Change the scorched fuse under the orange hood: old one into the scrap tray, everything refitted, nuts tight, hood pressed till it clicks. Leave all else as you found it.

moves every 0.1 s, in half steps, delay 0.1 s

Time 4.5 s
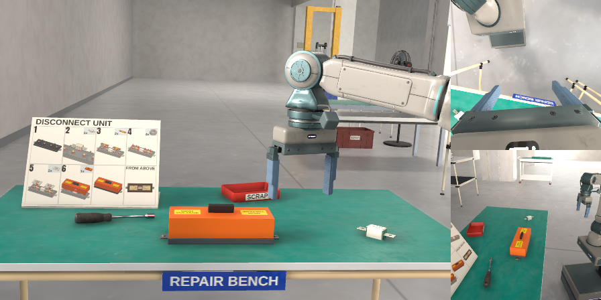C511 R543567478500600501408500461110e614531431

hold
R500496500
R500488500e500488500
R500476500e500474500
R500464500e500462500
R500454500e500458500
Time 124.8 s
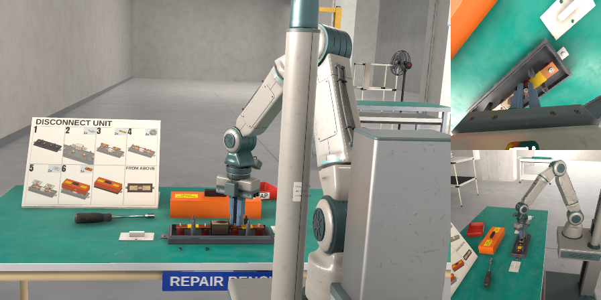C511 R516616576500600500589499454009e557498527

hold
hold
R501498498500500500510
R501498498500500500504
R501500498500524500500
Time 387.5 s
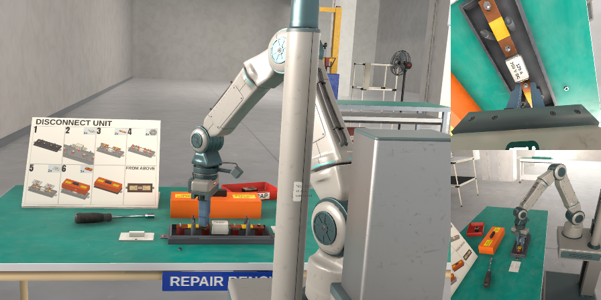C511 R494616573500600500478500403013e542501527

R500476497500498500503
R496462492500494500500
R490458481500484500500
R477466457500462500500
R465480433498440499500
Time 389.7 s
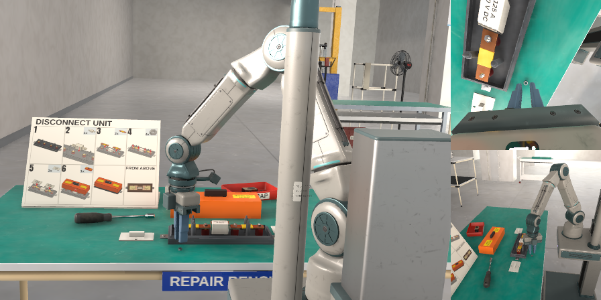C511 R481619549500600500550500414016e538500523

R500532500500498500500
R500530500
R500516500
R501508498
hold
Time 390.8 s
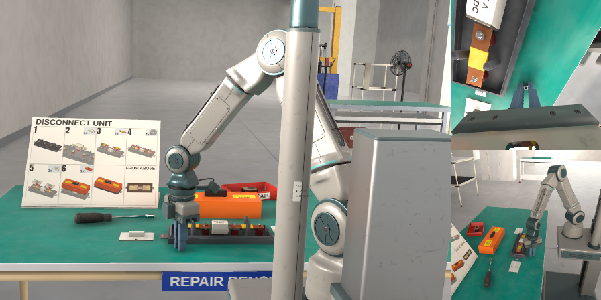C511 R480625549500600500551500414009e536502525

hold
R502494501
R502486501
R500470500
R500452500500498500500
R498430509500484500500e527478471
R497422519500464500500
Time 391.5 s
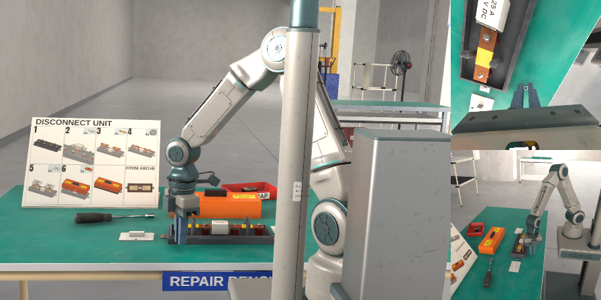C511 R480619549500600500552500414009e538500523

R496442536500434500500
R496472551500410500500
R495492559500398500500
R495498559500396500500
R496500554502400501500
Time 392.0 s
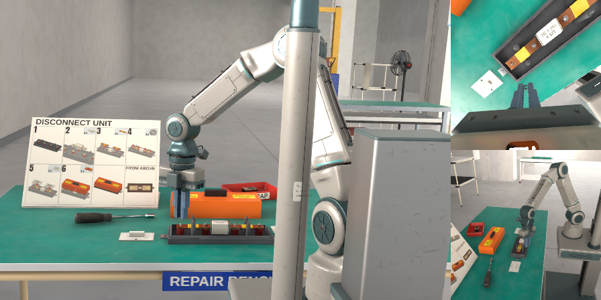C511 R479607559500600500592499461009e544500525

R495504549500408503500
R496510539500428503500
R498514527500450500500
R500514513500474500500
R499512504
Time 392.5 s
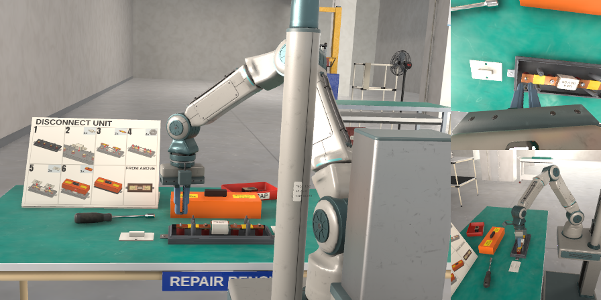C511 R478608570500600500595500531009e546505537

R500510500
hold
R501502498
hold
R500500500
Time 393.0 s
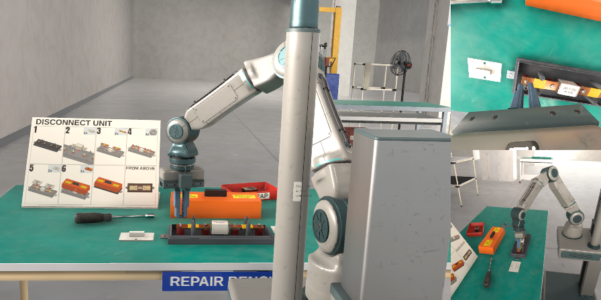C511 R478610571500600500594500535009e546506538

hold
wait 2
R499508502
R500516503
R500520503
R500516500
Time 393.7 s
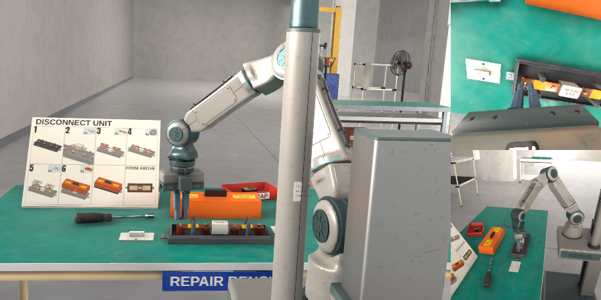C511 R478613571500600500594500535009e545507539

R500512500
R500508500
R500508500
R501508498
hold
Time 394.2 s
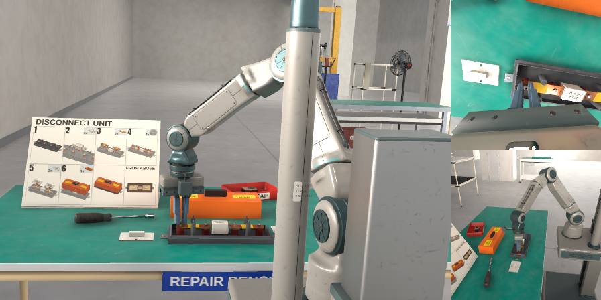C511 R478616571500600500594500535009e544508541

hold
R500502500500548500500
R500502500501596498500
R500502500501620498500
R498502499500620500500
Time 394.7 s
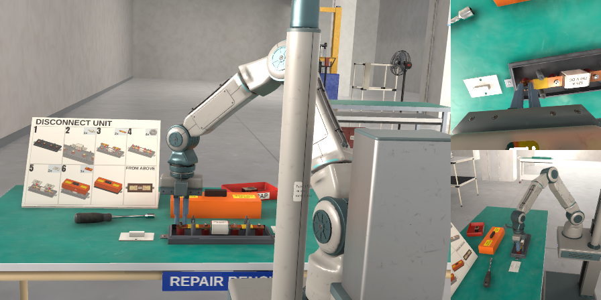C511 R478616571500600500600500492009e542507538

R498502499500620500500
R497502500500620500500
R497502500500622500500
R497502500500622500500
R496502502500622500500
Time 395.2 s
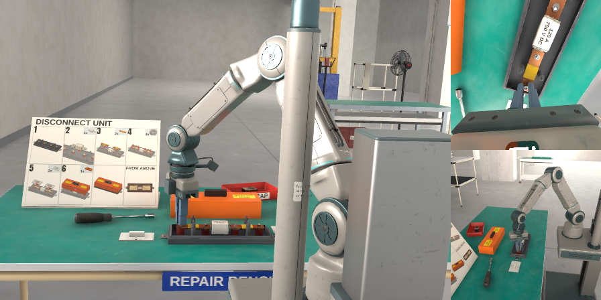C511 R479615571500600500539500408009e536505531

R496502502500620500500
R497502503500620500500
R497502503500620500500
R497502503502622501500e474500472
R497502503502622501500
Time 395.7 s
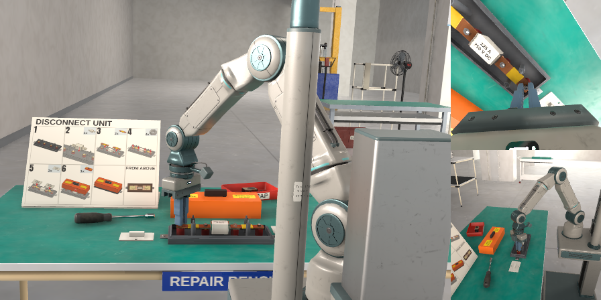C511 R479615571501600500436500423009e531504525

R497502503502622501500
R497502503500620500500
R499502504500620500500
R499502504503622500500
R499502504503622500500
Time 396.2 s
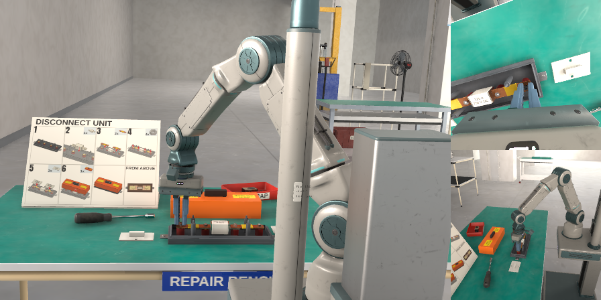C511 R478616571500600499402500521009e525505519

R499502504500622500500
R500502503500620500500
R500502503503620500500
R500502503501622498500
R500502503500614500500
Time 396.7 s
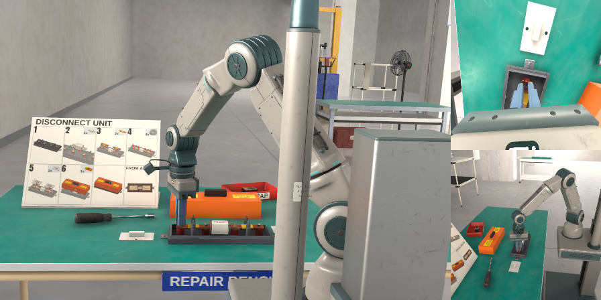C511 R478616571500600500473500596009e519506513

R500498503500572500500
R500496503503528500500
hold
hold
R502498501500500500500
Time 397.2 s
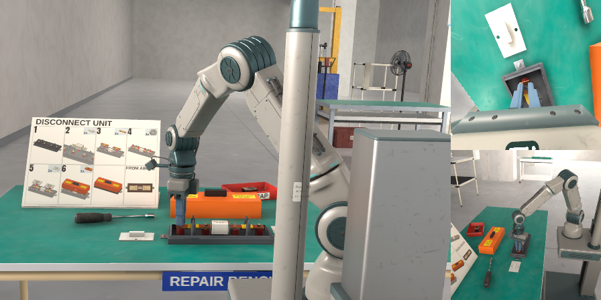C511 R478616571500600500517500599009e515507509

R502500501500500500510
R502502501500500500508
hold
R500500500
R500498500500490500500
R498498499500452500500
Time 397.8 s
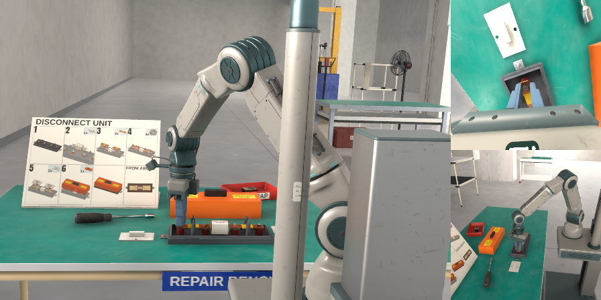C511 R478616571500600500517500599017e515507509

R498500499500410500500e515494513
R500500500500388500500
R500500500500384500500
R500498500500384500500
R503498500500384500500
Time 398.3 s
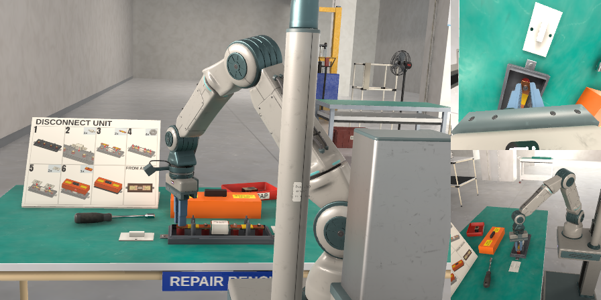C511 R478616571500600500445500584017e519506513

R501500498500384500500
R500500500500384500500
R500500500500384500500
R502500501498382499500
R502500501498382499500
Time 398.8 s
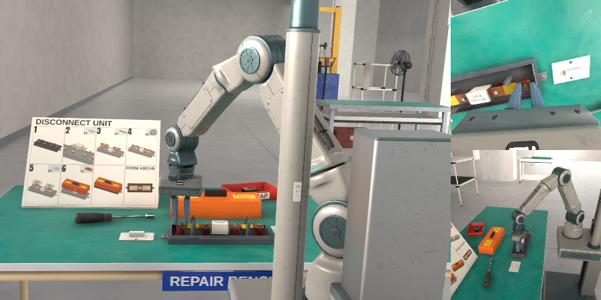C511 R478616571500600501400500494017e526504519

R500500500500384500500
R500500500499384502500
R500498500499384502500
R500500500500384500500e516502519
R500500500500384500500
